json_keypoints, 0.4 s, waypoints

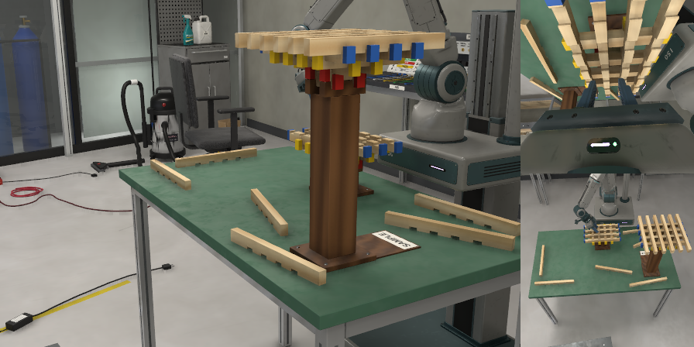R 356 -108 1000, -3 50 -87, -100 -7 0, 40. Base. Camera 1291 1359 1293, -43 -87 -26, -89 45 -1
{"arm": {"points": [360.4, -168.1, 1103.4, 386.6, -106.0, 999.7, 326.4, -110.1, 999.6]}, "base": [0.0, 0.0, 0.000]}

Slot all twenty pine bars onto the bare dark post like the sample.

{"arm": {"points": [487.6, -78.3, 1103.0, 512.5, -14.6, 999.9, 452.4, -20.3, 999.6]}, "base": [0.0, 0.0, 0.001]}
